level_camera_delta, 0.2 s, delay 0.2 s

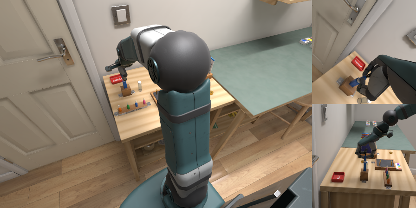R -164 492 606, 0 100 0, -42 0 91, 1, tips 18 35 106, 18 58 109, 7 44 72. Camera 1424, 0 75 66, 100 0 0

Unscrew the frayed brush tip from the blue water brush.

R500501500500500500499t497512495i503489494m500500500
